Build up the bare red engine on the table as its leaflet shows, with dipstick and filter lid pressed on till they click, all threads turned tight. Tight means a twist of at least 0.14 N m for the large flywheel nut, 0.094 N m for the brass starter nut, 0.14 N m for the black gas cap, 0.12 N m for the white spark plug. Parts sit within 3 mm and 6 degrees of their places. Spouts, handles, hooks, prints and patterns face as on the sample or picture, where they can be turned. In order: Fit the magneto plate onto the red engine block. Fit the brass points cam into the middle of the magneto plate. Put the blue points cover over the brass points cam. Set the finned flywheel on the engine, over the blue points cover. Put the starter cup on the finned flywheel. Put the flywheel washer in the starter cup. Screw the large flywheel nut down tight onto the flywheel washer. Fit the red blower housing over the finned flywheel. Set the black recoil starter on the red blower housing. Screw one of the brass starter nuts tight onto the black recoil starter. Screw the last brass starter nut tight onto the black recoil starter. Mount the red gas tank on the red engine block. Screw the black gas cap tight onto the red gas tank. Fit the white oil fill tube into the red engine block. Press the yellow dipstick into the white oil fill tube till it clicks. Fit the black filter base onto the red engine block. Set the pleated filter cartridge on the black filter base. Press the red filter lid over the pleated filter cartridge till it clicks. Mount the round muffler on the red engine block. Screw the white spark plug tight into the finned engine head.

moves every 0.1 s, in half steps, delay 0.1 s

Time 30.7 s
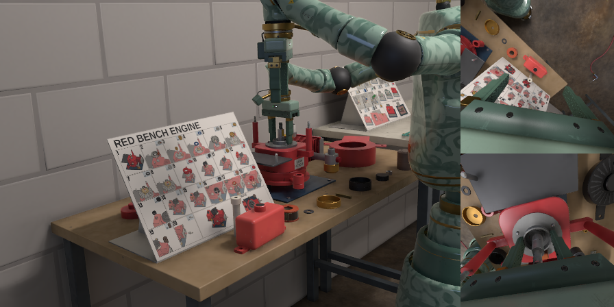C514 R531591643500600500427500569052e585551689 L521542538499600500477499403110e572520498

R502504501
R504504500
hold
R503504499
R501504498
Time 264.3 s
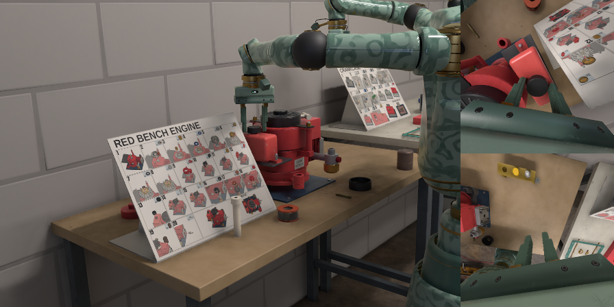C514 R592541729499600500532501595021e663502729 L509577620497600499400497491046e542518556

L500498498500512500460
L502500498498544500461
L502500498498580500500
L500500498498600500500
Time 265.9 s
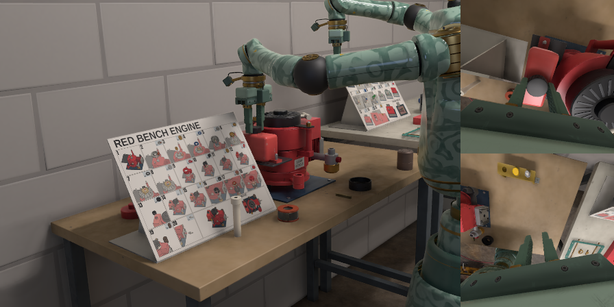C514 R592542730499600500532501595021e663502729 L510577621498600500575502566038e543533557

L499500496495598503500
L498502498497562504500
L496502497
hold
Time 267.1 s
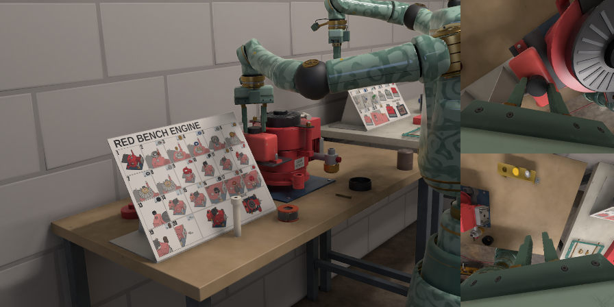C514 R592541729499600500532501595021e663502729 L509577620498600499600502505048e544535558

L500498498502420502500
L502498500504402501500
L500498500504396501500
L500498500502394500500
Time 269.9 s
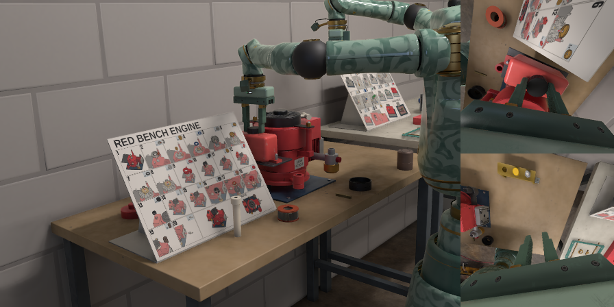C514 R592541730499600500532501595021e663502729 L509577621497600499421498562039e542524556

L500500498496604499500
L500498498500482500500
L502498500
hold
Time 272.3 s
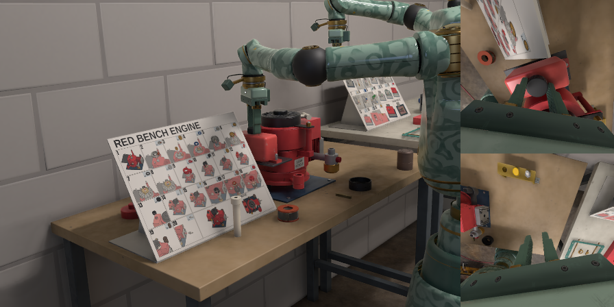C514 R592541729499600500532501595021e663502729 L509577621497600499475500597039e542527556

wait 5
L502496500500506500510
L502496500500506500509
hold
hold
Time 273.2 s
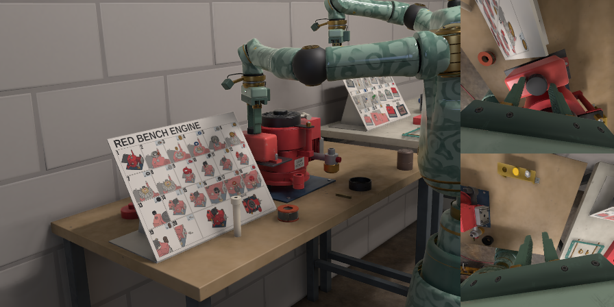C514 R592541730499600500532501595021e663502729 L509577621497600499477500597048e542527556

L500486498502500500500
L500464498502498500500
L499440494500492500500
L499420486498484500500
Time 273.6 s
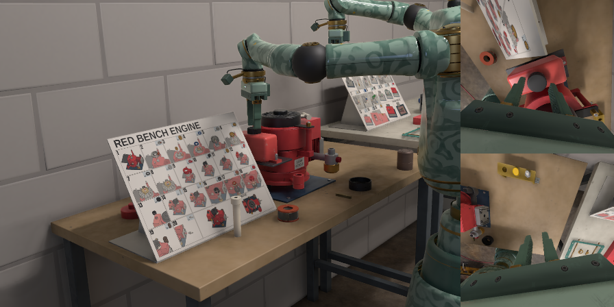C514 R592542729499600500532501595021e663502729 L509572621497600500476499597048e542525556

L496426469500482500500
L491450451500482500500
L484484432500482500497
L481514415500480498500
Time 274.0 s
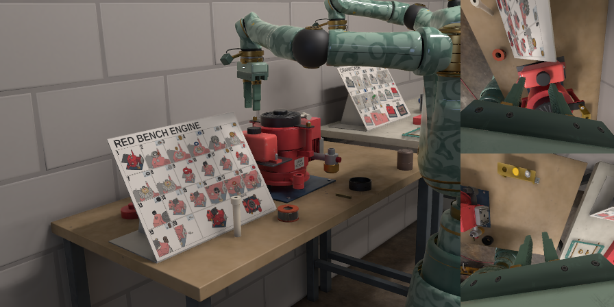C514 R592541730499600500532501595021e663502729 L508559613497600500463499593046e542516551

L481538405500476498500
L478548398500474500500
L479554396500472500500
L479556396500472498500
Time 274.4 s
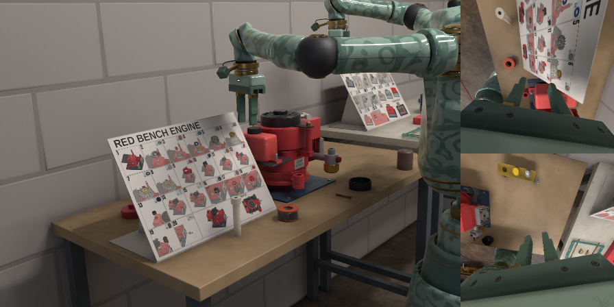C514 R592541729499600499532501595021e663502729 L503567592497600500447499585045e542520533

L478556398498474498497e520520428
L478554398498474500500
L480554399500474500500
L478554398500474500500
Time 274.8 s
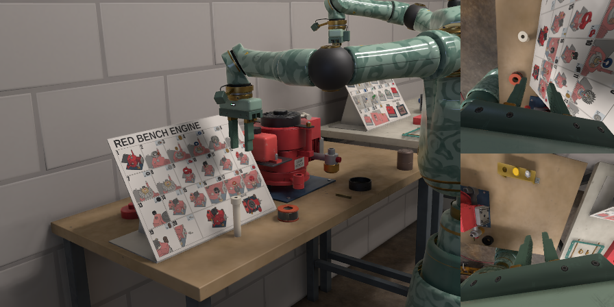C514 R592541730499600500532501595021e663502729 L498580570498600499430499572042e546525517

L479554405500474500500
L483550419500478500500
L488544443500482500500
L494538468500486500500
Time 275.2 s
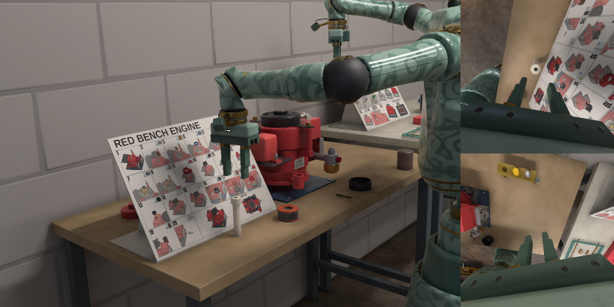C514 R592541729499600500532501595021e663502729 L494591550499600500419500558042e551530506

L498526487
L500512498
hold
hold
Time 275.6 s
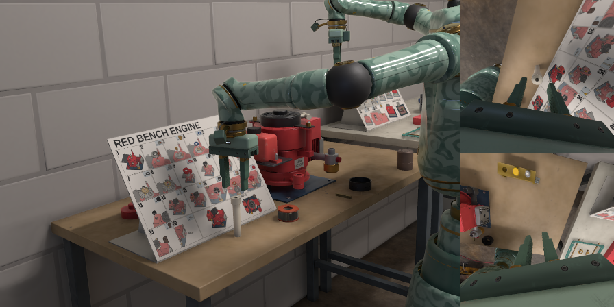C514 R592541729499600500532501595021e663502729 L494596548499600500416500555042e552533505

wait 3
L500500500
L500500500500498500500
hold
hold
L502514500
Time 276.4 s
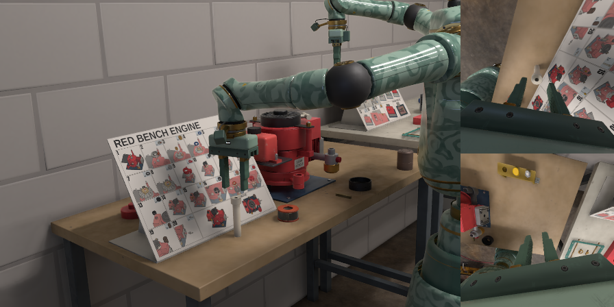C514 R592541729499600500532501595021e663502729 L494596548499600499416500554042e552533505

L502532500502500500500
L502540500
L502538500
L502528500
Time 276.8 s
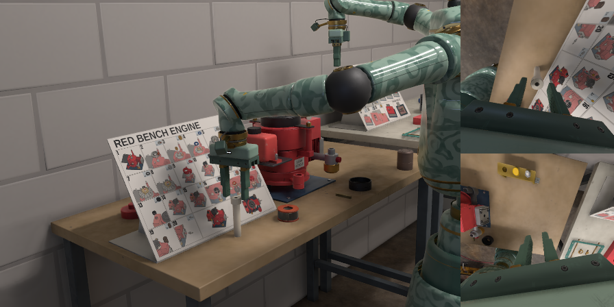C514 R592541729499600500532501595021e663502729 L494603548499600500416499554042e552535506

L502518500
L500508500
L500502500500500500460
L500500500500500500460
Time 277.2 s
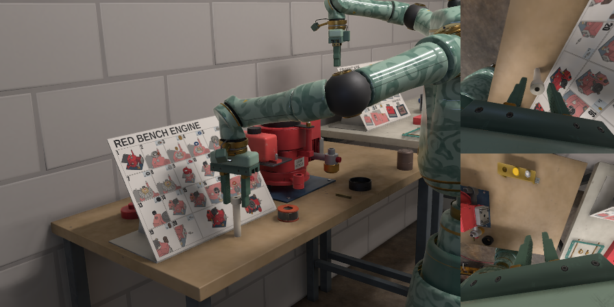C514 R592541729499600500532501595021e663502729 L494607548499600500416499554042e552537507

L502500498500500500460
hold
L500496500
L500484500500502500500
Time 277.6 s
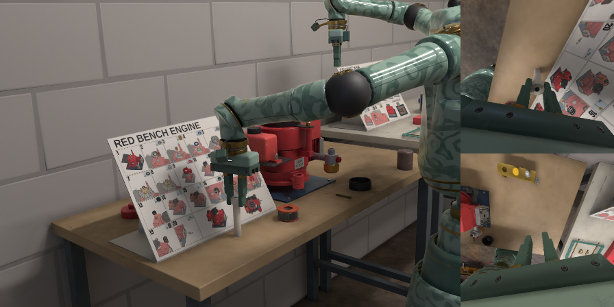C514 R592541729499600500532501595021e663502729 L494607548499600500416499554023e552537507

L502468502500506500500
L512456514500512500500
L525450531500518500500
L543448555500526500500
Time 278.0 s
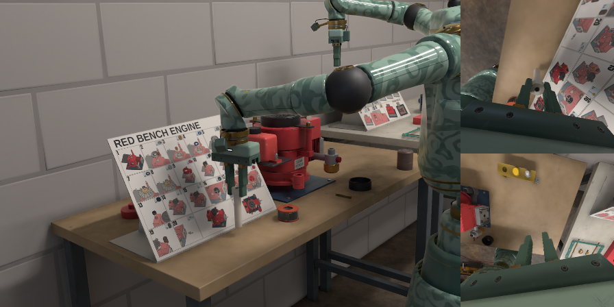C514 R592541729499600500532501595021e663502729 L495600550499600500420499559023e552535506

L557450576500532498500e490476510
L565452589500536498500
L568452592500536498500
L570454592500538500500
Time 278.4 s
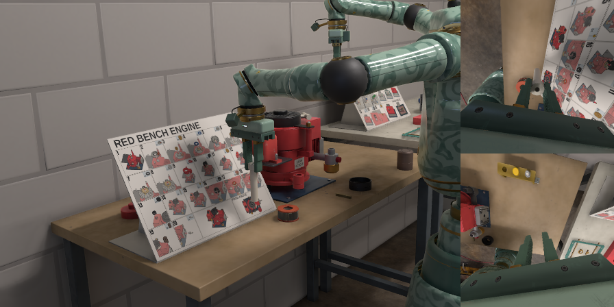C514 R592541729499600500532501595021e663502729 L507589567499600500436499577023e550531507

L570454592500538500500
L570452594500538498500
L568452592500536498500
L568454592500536500500
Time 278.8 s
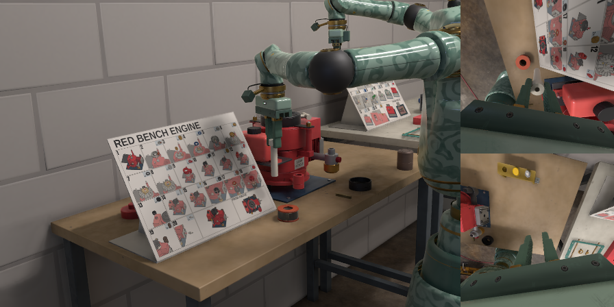C514 R592541729499600500532501595021e663502729 L522579587499600500460499592023e546527517

L567460590500536500500
L560480580500532498500
L549504566500526498500
L534534545500524500500
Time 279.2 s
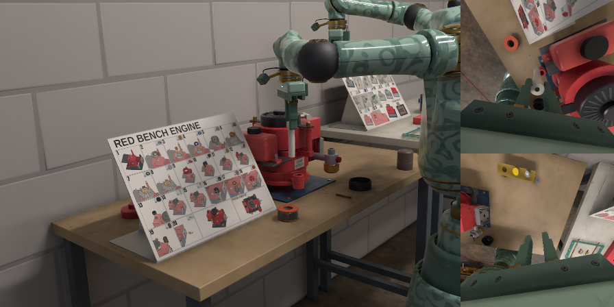C514 R592541730499600500532501595021e663502729 L536573606499600500485500599023e542523532

L522556526502522500500
L510558512502520500500
L504546503502516500500
L502526498
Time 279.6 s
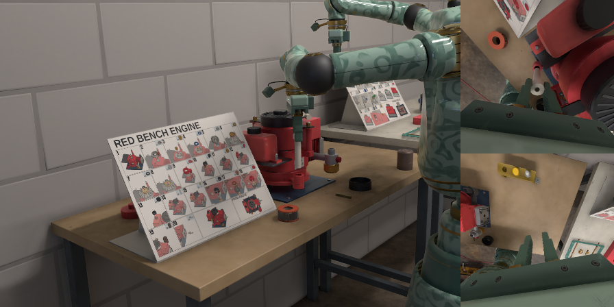C514 R592541729499600500532501595021e663502729 L540584611499600500501500600023e542530539

hold
hold
L500498500
hold
L498500500
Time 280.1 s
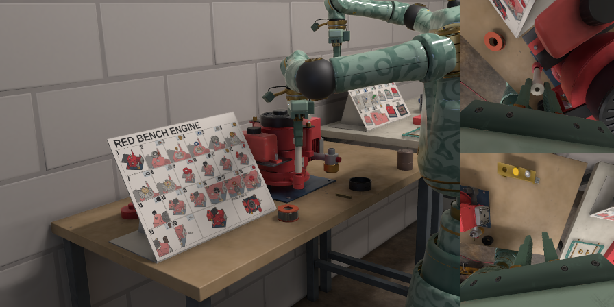C514 R592541729499600500532501595021e663502729 L540586611499600501502499600023e542533538

L498502498
L500506498
L502510498
L502512500
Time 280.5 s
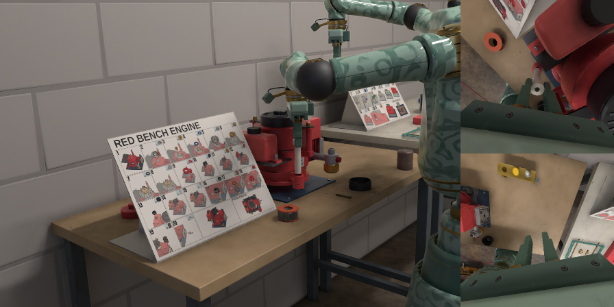C514 R592541729499600500532501595021e663502729 L539587611499600501502499600023e542533538

L500510500
L500510498
L500512498
L500514498
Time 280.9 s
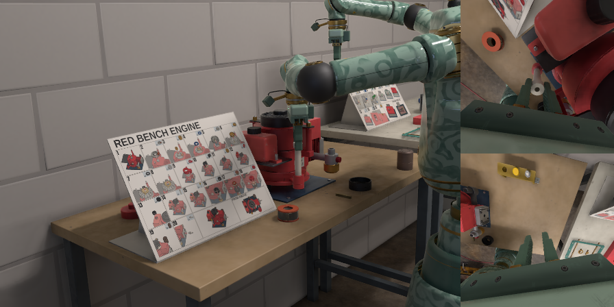C514 R592541729499600500532501595021e663502729 L540589611499600501502499600023e542535538

L500516500
L500518500
L500520498
L500520498
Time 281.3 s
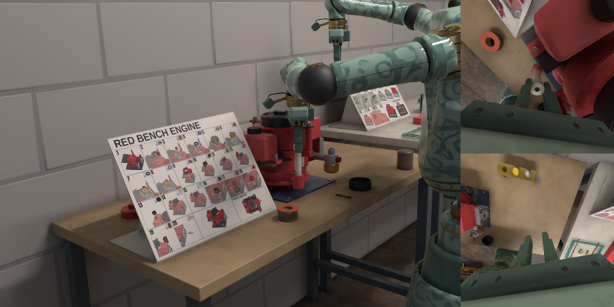C514 R592541729499600500532501595021e663502729 L540591611499600500503500600023e542536539

L500520498
L500520500
L500520500
L500520498
